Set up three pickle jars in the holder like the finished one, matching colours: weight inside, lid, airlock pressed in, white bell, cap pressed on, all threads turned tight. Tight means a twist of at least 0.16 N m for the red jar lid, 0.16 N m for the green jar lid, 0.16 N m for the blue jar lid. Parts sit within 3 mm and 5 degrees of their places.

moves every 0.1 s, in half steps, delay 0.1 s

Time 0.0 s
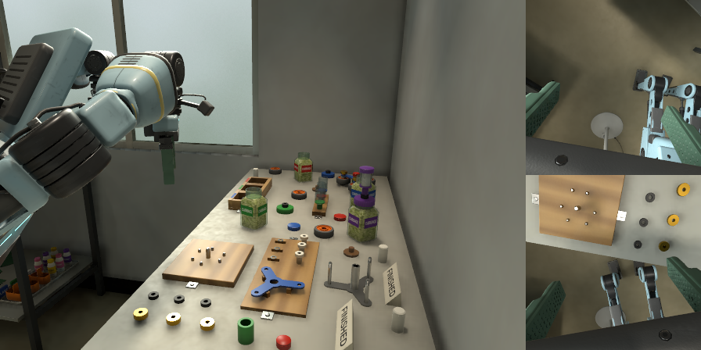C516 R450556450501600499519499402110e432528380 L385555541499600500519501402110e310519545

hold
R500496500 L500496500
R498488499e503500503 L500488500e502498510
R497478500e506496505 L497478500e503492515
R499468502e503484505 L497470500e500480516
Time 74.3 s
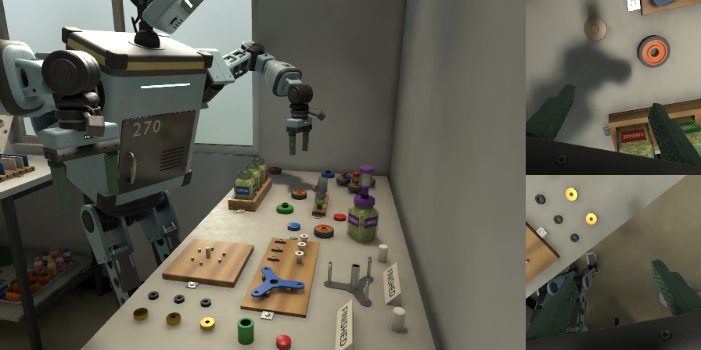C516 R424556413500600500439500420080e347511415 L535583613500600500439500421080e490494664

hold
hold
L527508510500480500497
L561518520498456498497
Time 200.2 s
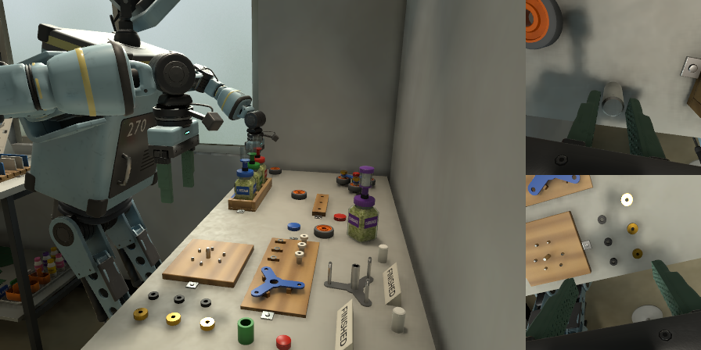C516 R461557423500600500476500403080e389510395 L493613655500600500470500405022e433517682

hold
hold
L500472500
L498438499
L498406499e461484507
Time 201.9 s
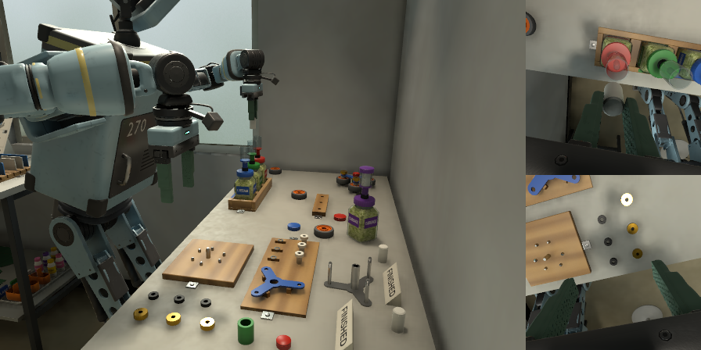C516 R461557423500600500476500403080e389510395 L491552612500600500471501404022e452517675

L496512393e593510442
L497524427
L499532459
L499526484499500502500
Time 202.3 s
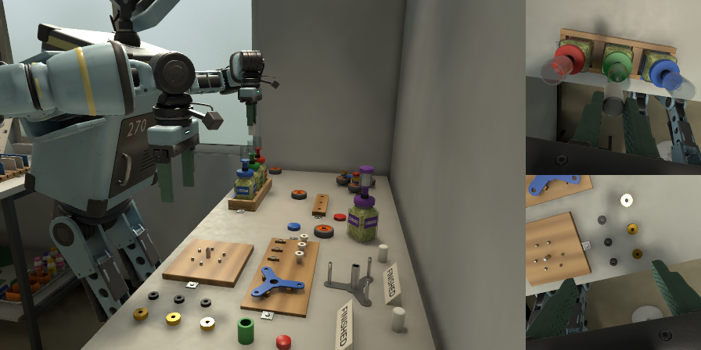C516 R461557423500600500476500403080e389510395 L490557594500600500471500404022e466520665

L500508496
hold
hold
L501510503501500498500
L501520503500500496500
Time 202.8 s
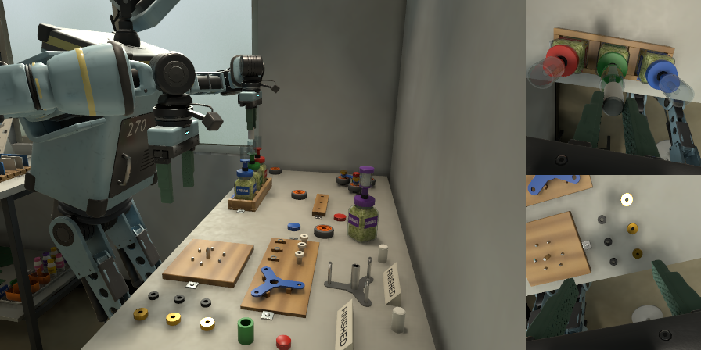C516 R461557423500600500476500403080e389510395 L490558594500600500471500404022e467521665

L502524501
L502526501
L500526500
L500526500
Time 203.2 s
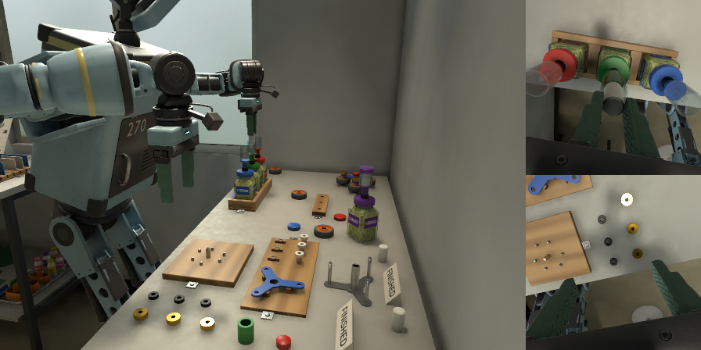C516 R461557423500600500476500403080e389510395 L491563594502600500471501404022e466522666

L500524500
L500520500500500500510
L500512500500500500509
hold
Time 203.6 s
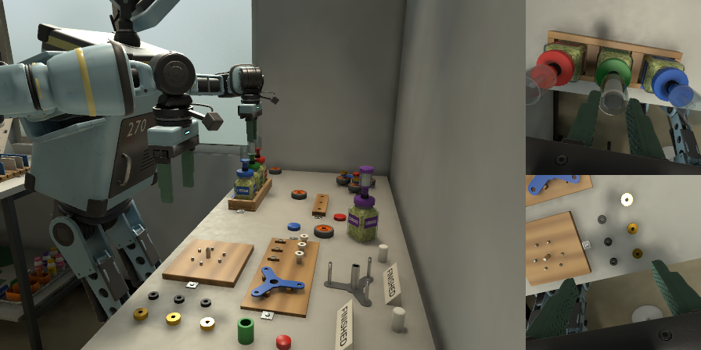C516 R461557423500600500476500403080e389510395 L491568594502600500471501404031e465524666

hold
hold
hold
hold
L503492511
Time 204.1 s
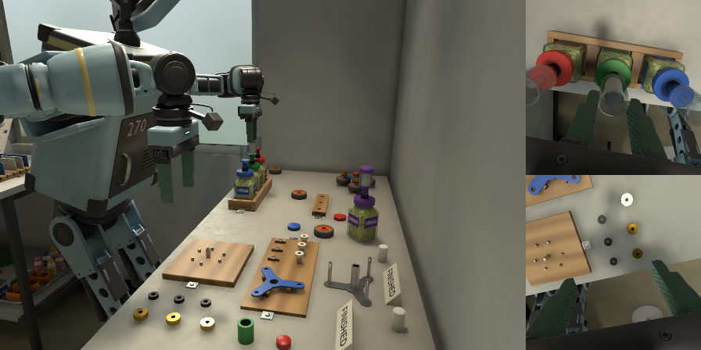C516 R461557423500600500476500403080e389510395 L491568594502600500471501404031e465524666

L509488522501500503500
L508496524
L506506519499500502500
L503508511
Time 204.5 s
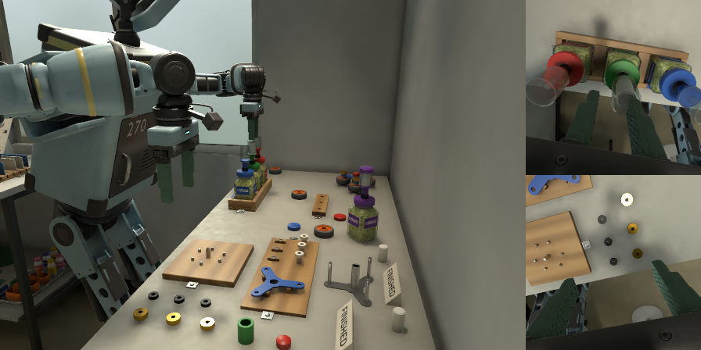C516 R461557423500600500476500403080e389510395 L492567599500600500471500404031e462523669

hold
hold
hold
L501500498
L501502498
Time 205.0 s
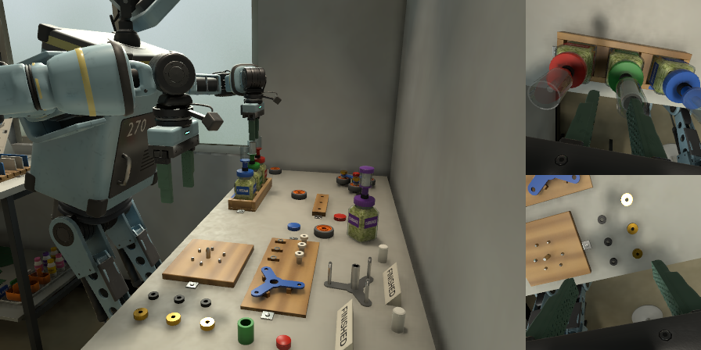C516 R461557423500600500476500403080e389510395 L492568599500600500471500404031e461523669

L501506498
L500506500
L500506500
L500506500
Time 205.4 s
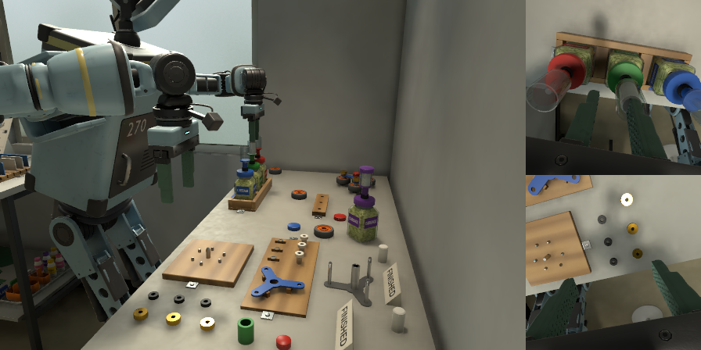C516 R461557423500600500476500403080e389510395 L492569599500600500471500404031e461523669

L500506500
L500500500
hold
hold
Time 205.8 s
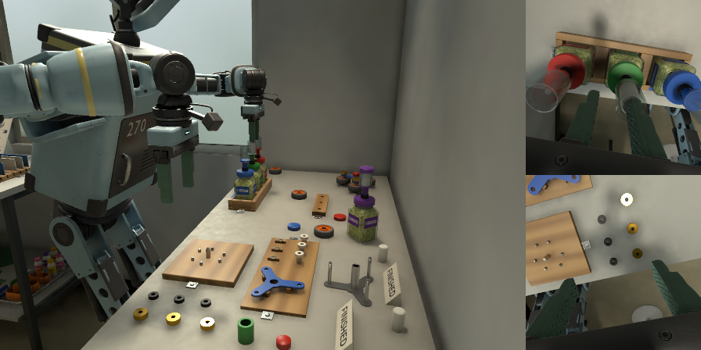C516 R461557423500600500476500403080e389510395 L493569599500600500471500404031e461523669

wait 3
L499502502
L497504501
hold
L497504501
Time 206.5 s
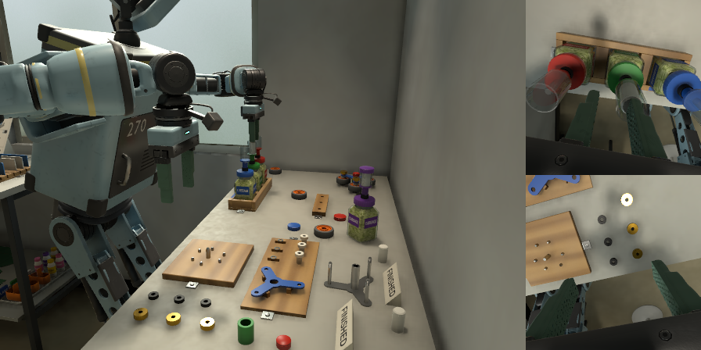C516 R461557423500600500476500403080e389510395 L492569599500600500471500404031e461523669

hold
L496504500
hold
L496504503
L499502502
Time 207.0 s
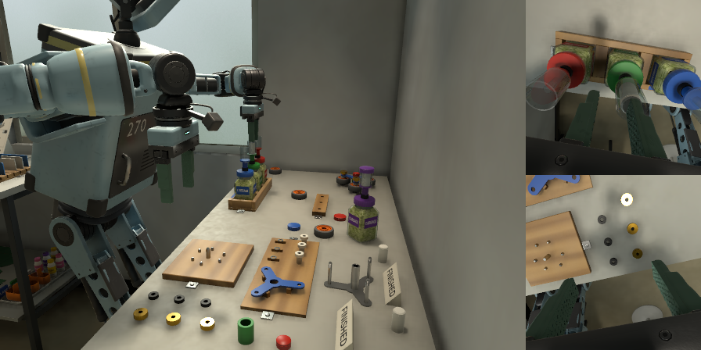C516 R461557423500600500476500403080e389510395 L492569599500600500471500404031e461523669

L499498502
L499490502
L500484500
L500488500
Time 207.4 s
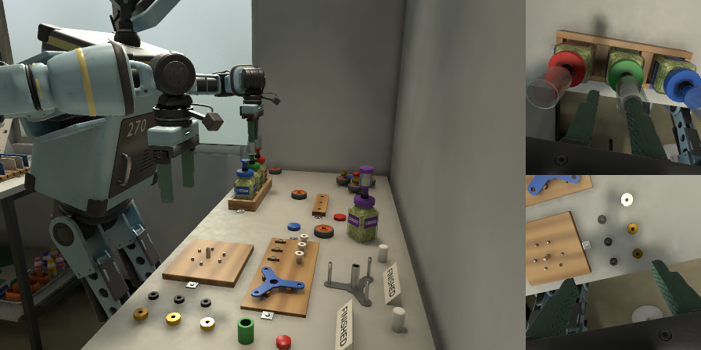C516 R461557423500600500476500403080e389510395 L492568599500600500471500404031e461523669

L500496500
hold
hold
L500480500500494500540
L498464499500490500540
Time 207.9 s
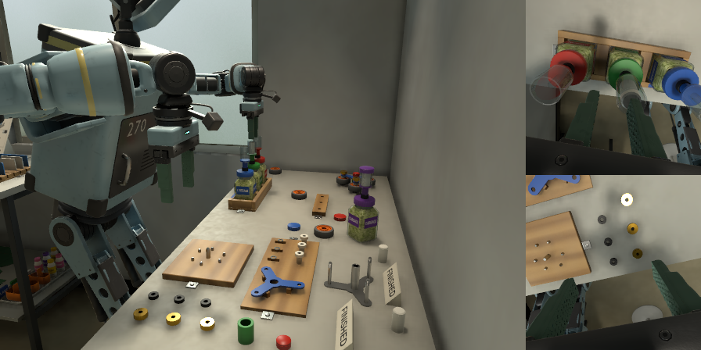C516 R461557423500600500476500403080e389510395 L492566599500600500471500404032e461522669

L500472500500492500540
L500490500
hold
hold
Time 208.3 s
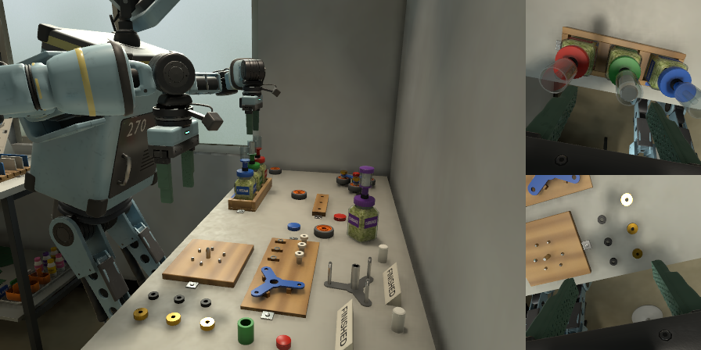C516 R461557423500600500476500403080e389510395 L491561599500600500476500403079e462521669

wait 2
B504501495
B514502481
B527503464
B538504450
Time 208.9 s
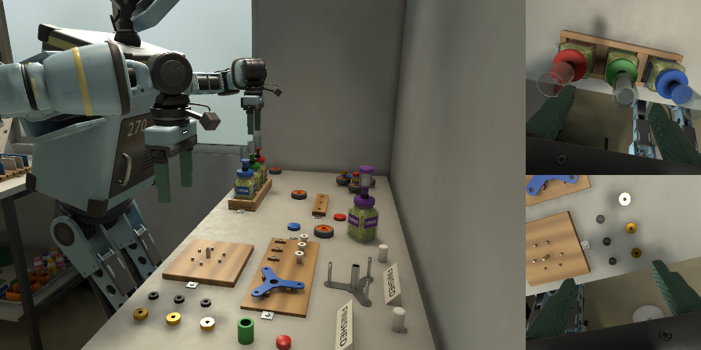C516 R460557421500600500474500403080e388510395 L494561597500600500473500404079e467521667

B541505446
B537505451
B526504465
B512501484
